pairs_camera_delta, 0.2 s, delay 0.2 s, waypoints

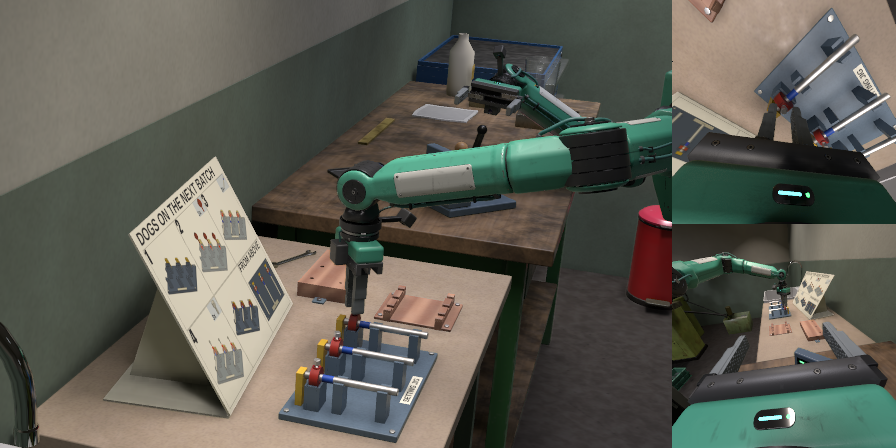R 333 -269 2407, -40 35 -85, -91 -25 32, 110. L 32 134 1802, -6 94 33, 32 33 -89, 21. Base. Camera 812, 6 -94 -33

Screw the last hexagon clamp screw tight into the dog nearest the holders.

R: position x=+0 y=+0 z=+1 rotation rx=+0.0 ry=-0.1 rz=+0.1 | L: position x=+1 y=+0 z=+0 rotation rx=+2.8 ry=-46.1 rz=-16.0 | base forward=+0 left=+0 turn_left=+0.0
